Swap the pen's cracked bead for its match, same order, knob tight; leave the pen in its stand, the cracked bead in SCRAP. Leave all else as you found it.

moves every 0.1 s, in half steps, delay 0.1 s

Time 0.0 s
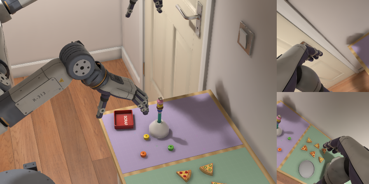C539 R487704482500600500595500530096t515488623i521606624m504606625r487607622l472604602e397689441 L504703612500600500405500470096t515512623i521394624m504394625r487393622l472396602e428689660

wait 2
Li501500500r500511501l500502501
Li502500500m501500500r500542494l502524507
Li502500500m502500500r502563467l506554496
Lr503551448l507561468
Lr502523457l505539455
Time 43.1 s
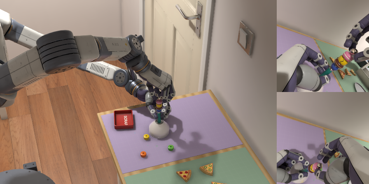C539 R517750550500600500596500471021t515529624i524565625m506565625r490540566l478539559e449665493 L517773552510521403400500490006t515465624i525444626m506443625r490457556l478458551e420768643

R500500500500622500500e582620536
R500502500499594502500e565610528
R498504499499552502500
hold
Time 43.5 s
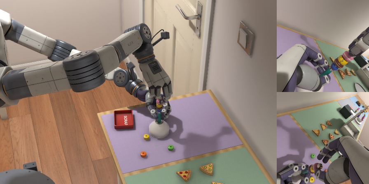C539 R517750550500600500555500417021t515529624i524565625m506565625r490540566l478539559e463684499 L517773552510521403400500490006t516465624i525444626m506443625r490457556l478458551e420768643

hold
hold
R500500500500498500500t500505500i500495500m500495500
R501500502500494500500
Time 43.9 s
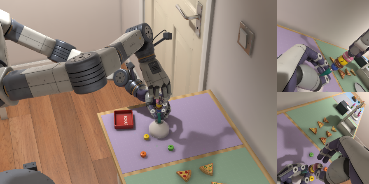C539 R517750550500600500553500415019t515530624i524564625m506564626r490540566l478539559e464686500 L517773552510521403400500490006t515465624i525444626m506443625r490457556l478458551e420768643

R500500500500488500500i500495500m500495500
R500500500500478500500t500499500i500495500m500494500e490486486
R500500500501446502500t500498500i500495500m500495500
R500500500501410502500t500498500i500495500m500494500
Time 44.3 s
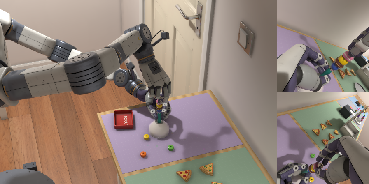C539 R517750550500600500561500421011t515532624i524558625m506558626r490540566l478539559e463686499 L517773551510521403400500490006t515465624i525444626m506443625r490457556l478458551e420768643

R499500498500386500500i499495500m500494500e462502401
R499500496502380499500t500502500i499497500m500499500e453498399
R499500498502378499500t500507499i499498499m500499499e448494411
R500500500502380499500t501512497i499497498m500498498r500500497l500500498e450496425
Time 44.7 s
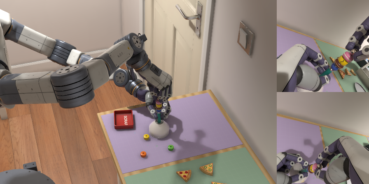C539 R517750550499600500598501481009t515530625i524554626m506553626r490540566l478539559e457684484 L517773551510521403400500490006t515465624i525445625m506443624r490457556l478458551e420768643

R500500500502392499500t501513496i499495497m500496497l501500497e461496447
R502498499502404499500r500500497e474502462
R502498499502412499500t500511497i498491497m500495498r500500497l501501498
R502500499502416499500r500500497l501500498
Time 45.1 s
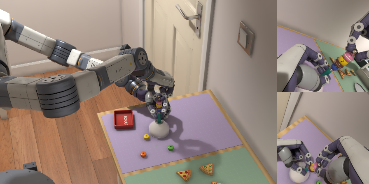C539 R516750550499600499588501548006t516534624i524556625m506553625r490540563l479539557e449683473 L517773551510521403400500490006t515465624i525445625m506443624r490457556l478458551e420768643

R502500499502416499500r500500497l500500498
R502500499500414500500
R500500500500410500500i498492497r500501497l500500498
R500500500500406500500
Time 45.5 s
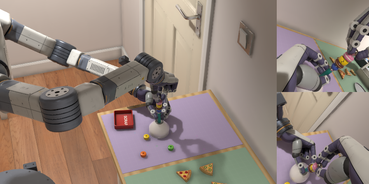C539 R517750550500600499549501587006t515533624i524555626m507553625r491540559l479540554e450691470 L517773551510521403400500490006t515465624i525445625m506443624r490457556l478458551e420768643

R500502500502398499500l500501498e540518549
R500502500500390500500e548494577
R501500502500382500500r499501499l500501499e551474606 Lt503481494i496512496m500505499
R501500502500382500500e550472625
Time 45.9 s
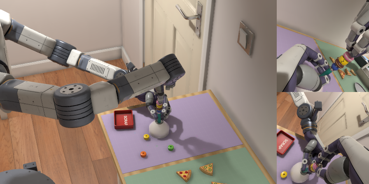C539 R517750550500600499485501599006t515533624i524555626m507553625r491541557l479541552e457695478 L517773551510521403400500490006t515465624i525444626m506443624r490457556l478458551e420768643

R501498502502410499500e536476604
R500498500502452499500t502512497r500501499l500501499
R499496498 Lt503481493m499506497
R499494496
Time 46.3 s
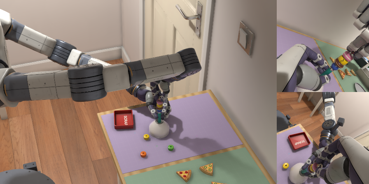C539 R517750550500600501439500579006t515533624i524555626m507553625r490542556l478542551e464691496 L517773552510521403400500490007t516465625i523444626m507443625r490457556l478458551e420768643

R499490498
R500488500
R500490500
hold
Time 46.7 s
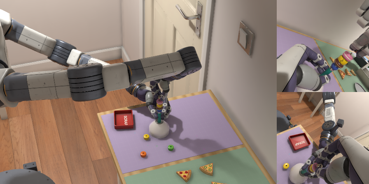C539 R517748550500600500439500579006t515533625i524555626m507553625r490542556l478542551e464691496 L517773552510521403400500490006t515465625i523444626m506443625r490457556l478458551e420768643

hold
hold
R506490498
R512482492500504500500
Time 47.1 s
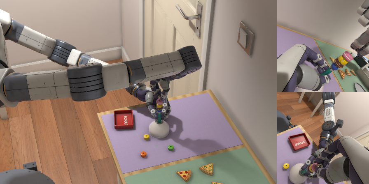C539 R517747550500600500439500579006t515533625i524555626m507553625r490542556l478542551e464691496 L517773552510521403400500490006t515465625i523444626m506443625r490457556l478458551e420768643

R524482484500520500500
R535492477498538501500e496510480
R548502471500556500500
R553508467500566500500
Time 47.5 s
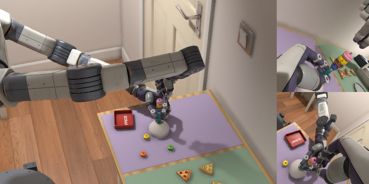C539 R523745546500600500457500590006t515533625i524555626m507553625r490542556l478542551e464692494 L517773552510521403400500490006t515465625i523444626m506443625r490457556l478458551e420768643

R551520468500570500500
R542534475500572500500
R530550482499572498500
R519560488499572498500
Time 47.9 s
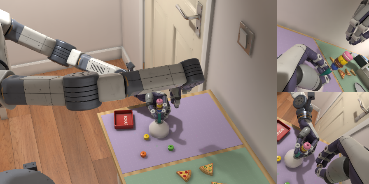C539 R531749541499600500496500600006t515533625i524555626m507553625r490542556l478542551e462692488 L517773552510521403400500490006t515465625i523444626m506443625r490457556l478458551e420768643

R508564493499570498500 Lt502482493i498512495
R503566497501570498500e477478472
R500566500501572498500e482468489
R500566500500572500500e489468503
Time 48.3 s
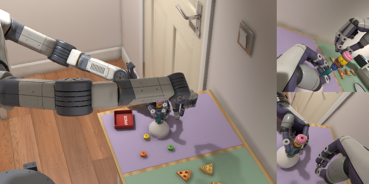C539 R533763540500600500547500588006t515533625i524555626m507553625r490542556l478542551e456689480 L517773551510521403400500490006t515465624i524444626m506443625r490457556l478458551e420768643

R499568502500572500500e498468521
R501566502500570500500e507456550
R501558502499560498500e512448574
R501548502499546498500e515454585
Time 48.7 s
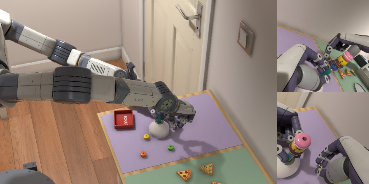C539 R532774540499600500578501563006t515533625i524555626m507553625r490542556l478542551e456684484 L517773551510521403400500490006t515465624i524445626m506443625r490457556l478458551e420768643

R501546502500528500500e517482564
R500548500e517508535
R499548498e517524514
R502542499e514526506
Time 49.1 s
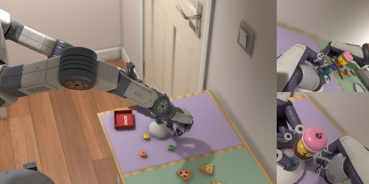C539 R532783540499600500587501549006t515533625i524555626m507553625r490542556l478542551e460680496 L517773552510521403400500490006t515465624i524445626m506443625r490457556l478458551e420768643

R501526502
hold
R500500500
Rm499497498r500501500
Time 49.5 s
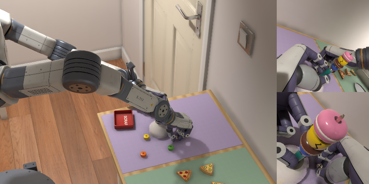C539 R532788540500600500587501549006t515533625i524554626m507553625r490542556l478542551e461683496 L517773552510521403400500490006t515465624i524445626m506443625r490457556l478458551e420768643

hold
hold
Rt501509497i499494498m500498499
Rt501503499i500498499m500499500
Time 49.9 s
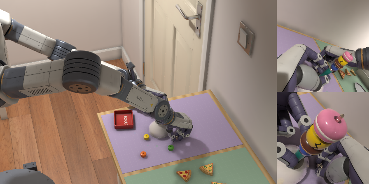C539 R532788540499600500587501549006t515533625i524554626m506553625r490543556l478542551e461683496 L517773552510521403400500490006t515465624i524445626m506443625r490457556l478458551e420768643

Rt500499500i500501500m500501500
Rt500497500i500503500m500503500
Rt500495500i500505500m500505500
hold
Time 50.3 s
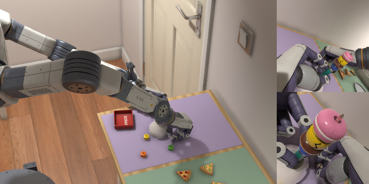C539 R532788540499600500587501549011t515530625i525557626m506555625r490543556l478542551e461683496 L517773552510521403400500490006t515465624i524445626m506443625r490457556l478458551e420768643

Rt500499500i499505500m500506500r500499502l500499501
Rt500503500r500498503l500498504
Rr500497504l501497504
Rr500499506l501499505
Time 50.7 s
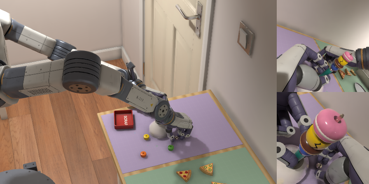C539 R532788540499600500587501549018t515529625i524562625m506562625r490541558l478540553e461683496 L517773552510521403400500490006t515465624i524445626m506443625r490457556l478458551e420768643

hold
Rl500500503
Rr500500502
hold
R500492500t500492500i500508500m500509500r500500502l500500501
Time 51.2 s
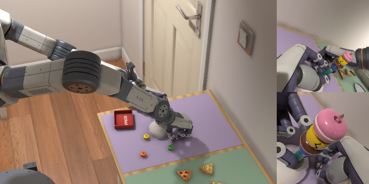C539 R532788540499600500587501549017t515531625i524562625m506562625r490541564l478539558e461683496 L517773552510521403400500490006t515465624i524445626m506443625r490457556l478458551e420768643

R500476500
R497448503r500500501e481486464
R493418504502498499500e469486438
R489394505501496498500i500501500e461484428
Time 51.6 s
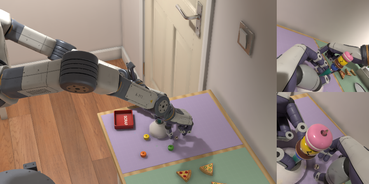C539 R532782541499600500587501549032t515523625i524570626m506571625r490541566l478539559e460681494 L517773552510521403400500490006t515465624i524445626m506443625r490457556l478458551e420768643

R485384507500492500500e459480439 Le496506495
R483380512500492500500
R479380515500492500500l501500501
R470394519500492500500
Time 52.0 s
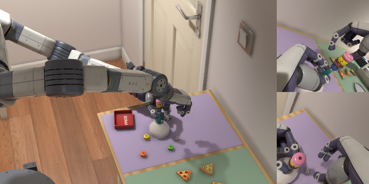C539 R529760542500600500585500553033t515523625i524571626m506571625r490541566l478539559e452677483 L517773552510521403400500490006t515465624i524445626m506443625r490457556l478458551e420769642

R456420526
R447462533501494502500e478482488
R446500535e489494491
R458528527e503514489
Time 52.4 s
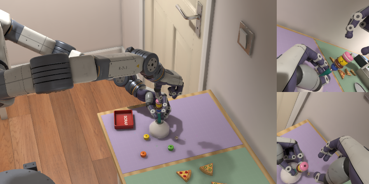C539 R521747547500600500582499557033t515523625i524571626m506571625r490541566l479539560e446671479 L517773552510521403400500490006t515465624i524444626m506443625r490457556l478458551e420769642

R475542514e511518495
R491538505
hold
hold
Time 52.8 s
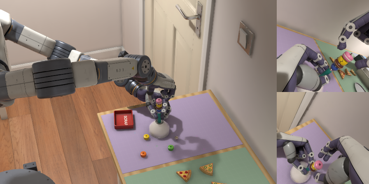C539 R517753550500600500582500557033t515523625i524571626m506571625r490541566l479539560e447674478 L517773552510521403400500490006t515465624i524445626m506443625r490457556l478458551e419769642

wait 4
R502500499
hold
hold
hold
R496498501t500506500i500494500m500496500
R495498504
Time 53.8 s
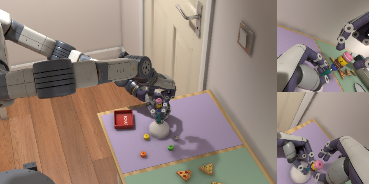C539 R517753550500600500582500557033t515523625i524571626m506571625r490541566l479539560e447674478 L517773552510521403400500490006t515465624i524445626m506443625r490457556l478458551e419769642

Rt500506500i500494500m500496500
Rt500505500i500494500m500496500
R500502500t500505500i500494500m500496500
Rt500505500i500494500m500496500
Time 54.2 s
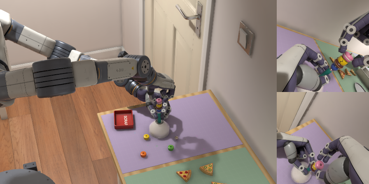C539 R516753550500600500582500557019t515530625i524563626m506565625r490541566l479539560e447673478 L517773552510521403400500490006t515465624i524445626m506443625r490457556l478458551e419769642

Rt500500499i500499499m500496500
R500500500m500496500
R498488501m501495500
R498472499m501495500
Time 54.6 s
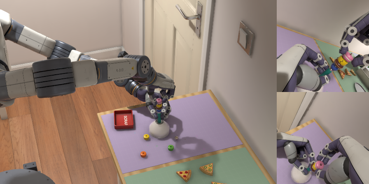C539 R516753550500600500582500557017t514530624i524562625m506561625r490541566l479539560e447673478 L517773552510521403400500490006t515465624i524445626m506443625r490457556l478458551e419769642

R493460498t501504500i499498500m500500499l500500499
R485460492t501508498i499496499m499498498r500500498l500500498 Lt503482494i498510496m499507497
R468476483t501510498i499495499m499497498r500500497l500500497
R451500471498502501500t501510498i500495499m500496499l501500497
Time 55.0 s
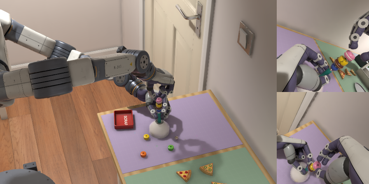C539 R514746550500600500582500557009t515535623i523559625m506559624r490541565l479539558e443672475 L517773552510521403400500490006t515465624i524445626m506443625r490457556l478458551e419769642

R443536463500504500500t501506498i500497499m500497499r500500497
R441564464500506500500t499498502i501499501m500498501r500500503l500500503
R443590465500506500500t499497503i501499502m500498502
R449598469500506500500
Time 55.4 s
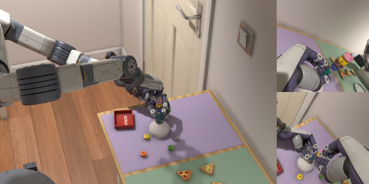C539 R504754543500600500584500555001t516540623i524556625m506555624r491540564l479539558e438673468 L517773552510521403400500490006t515465624i524445626m505443625r490457556l478458551e419769642

R451602471500506500500t500503501i500495500m500496501
R456600472501506502500t500503500i499497500m500499500
R461586476t500506498i499496499m500497499r500500499l500500499
R471570481500504500500t501510496i499494498m500495497r500500497l500500497
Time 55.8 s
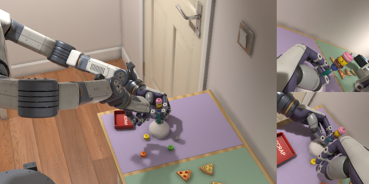C539 R495770538500600500586500552000t515540625i524552626m506552626r490540566l479539560e438680464 L517773552510521403400500490006t515465624i524445626m505443625r490457556l478458551e419769642

R480556489t501512495i499493497m500494497l501500497
R488550493t500503499i500498499m500498499r500500497
R494542495r500500497l501501498
R499538496l500500498
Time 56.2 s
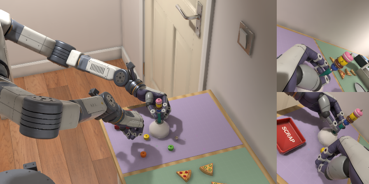C539 R491782536500600500587500550000t515543623i524551625m506551625r491540563l479539557e440690459 L517773552510521403400500490006t515465624i524445626m505443625r490457556l478458551e419769642

R500522500r499501498l500501498
R500510500
hold
hold
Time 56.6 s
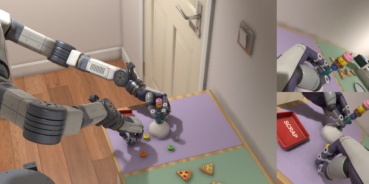C539 R491787535500600500587500550000t515542624i524551625m506551625r490541560l479540555e441694459 L517773552510521403400500490006t515465624i524445626m505443625r490457556l478458551e419769642

Rt500501500i499500500m500501500l500500501
R500498500t500493501i500507501m500508501r500500502l500500502
Rt500484501i500514501m500513501r500498503l500499504
R500496500t500482500i500517500m500518500r500498504
R500482500i500513500l501499503
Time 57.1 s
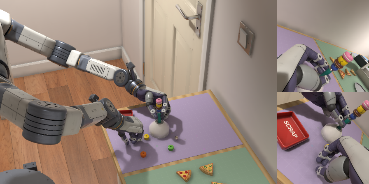C539 R491787535500600500587500550013t515532625i524560626m506561626r490540563l478540557e441693459 L517773552510521403400500490006t515465624i524445626m505443625r490457556l478458551e419769642

R503462503r500500502l500500501
R513432509500498500500i500503500m500502500r500501501l500500501
R526408515r500501501
R535390521498496501500
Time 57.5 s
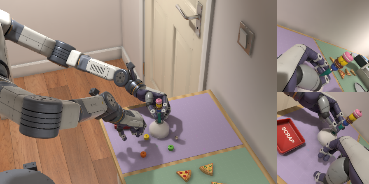C539 R492779536500600501586500551032t515524624i524570626m506571625r490540565l478539559e439689460 L517773551510521403400500490006t515465624i524445626m505443625r490457556l478458551e419769642

R539384524498494501500e482410543
R544382527500492500500e482428537
R549388529500494500500e490454528
R562410538500494500500e513474536
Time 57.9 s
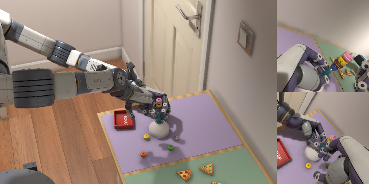C539 R500757541500600500584500554033t515523624i524571626m506571625r490540566l478539560e436673467 L517773552510521403400500490006t515465624i524445626m505443625r490457556l478458551e419769642

R570440544500494500500
R570482546
R562514538501496502500
R538536522
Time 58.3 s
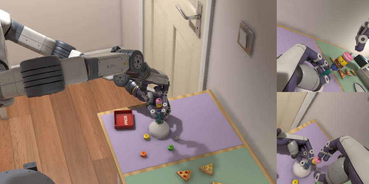C539 R512747548500600500582500557033t515523624i524571626m506571625r490540566l478539560e441670475 L517773552510521403400500490006t515465624i524445626m505443625r490457556l478458551e419769642

R517542509e525518513
R502530501e511512503
Re504508499
hold
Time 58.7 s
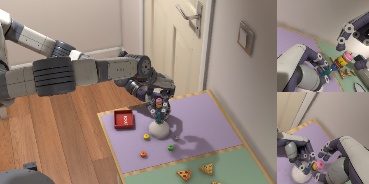C539 R516753550499600500582501558033t515523624i524571626m506571625r490540566l478539560e447673479 L517773552510521403400500490006t515465624i524445626m505443625r490457556l478458551e419768642

hold
hold
Rt500504500i500494499m500495500
hold
Rt500504500i500494500m500495500
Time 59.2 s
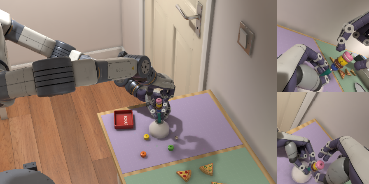C539 R516753551500600500582500557031t515524624i524570626m506570625r490540566l478539560e447673479 L517773552510521403400500490006t515465624i524445626m505443625r490457556l478458551e420769642

Rt500503500i500496500m500495500
Rt500503500i500496500m500495500
Rt500503500i500495500m500495500
Rt500504500i500496500m500495500
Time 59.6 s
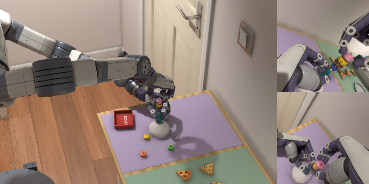C539 R516753550500600500582500557019t515528624i524563625m506563625r490540566l478539560e447673479 L517773552510521403400500490006t515465624i524445626m505443625r490457556l478458551e420769642

Rt500499500i500499500m500499500
Rt500504499i499499499m500499499l501500499
Rt501509498i499497499m500497498r500500497l501500497
Rt501512497i499496499m500495498
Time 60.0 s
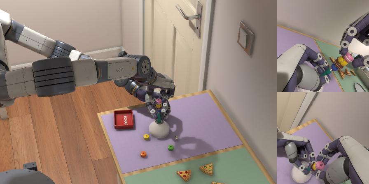C539 R516753550500600500582500557017t515529624i524561625m506561626r490540566l478539560e447673479 L517773552510521403400500490006t515465624i524445626m505443625r490457556l478458551e420769642

Rt501510497i499495498r500500497
Rt501510497i499493498m500494498r500500497l501500498
Rl501501498 Li497511496
Rr500500497l501500498
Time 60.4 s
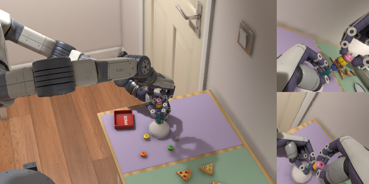C539 R516753550500600500582500557015t515531624i524561625m507561625r490540562l479539556e447673479 L517773552510521403400500490006t515465624i524445626m505443625r490457556l478458551e420769642

Ri499494498r500500497l500500498
hold
R500498500r500501497l500500498
R500486500
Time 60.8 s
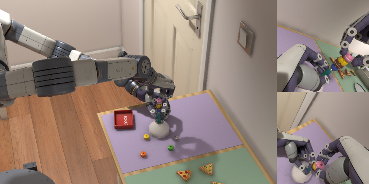C539 R516753550500600500582500557015t515531624i524560625m507560625r490540559l479540554e447673479 L517773552510521403400500490006t515465624i524445626m505443625r490457556l478458551e420769642

R499472498
R495460497r500501499l500501499
R485462492500502500500
R468478483
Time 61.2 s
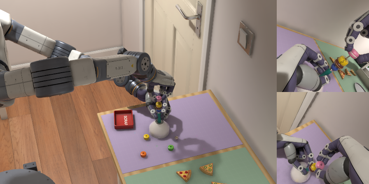C539 R516749550500600500582500557015t515531624i524560625m507560625r490541557l479540552e445672477 L517773552510521403400500490006t515465624i524445626m505443625r490457556l478458551e420769642

R451500471500504500500r499501499l500501499
R441534464500504500500
R440564462500506500500
R443590465500506500500
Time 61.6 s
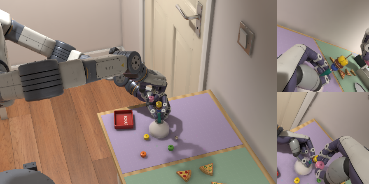C539 R508748546500600500583500556015t515531624i524560625m507560625r490542556l478541551e439671472 L517773552510521403400500490006t515465624i524445626m505443625r490457556l478458551e420769642

R449600469500506500500
R451604471500506500500e509552468
R456600472498506501500e511570459
R463586476e509572462
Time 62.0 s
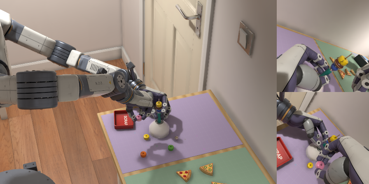C539 R498766540500600500585500552015t515531624i524560625m507560625r490542556l478542551e438676466 L517773552510521403400500490006t515465624i524445626m505443625r490457556l478458551e420769642

R471568481500502500500e503560470
R480554489e504548480
R487548491500502500500e507540488
R494544495e511530495
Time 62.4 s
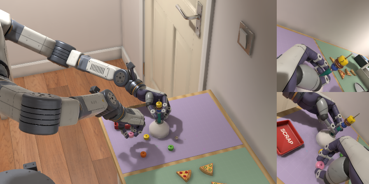C539 R491780536500600500586500550015t515531624i524560625m507560625r490542556l478542551e439688460 L517773552510521403400500490006t515465624i524445626m505443625r490457556l478458551e420769642

R498538499
R500524500
hold
hold
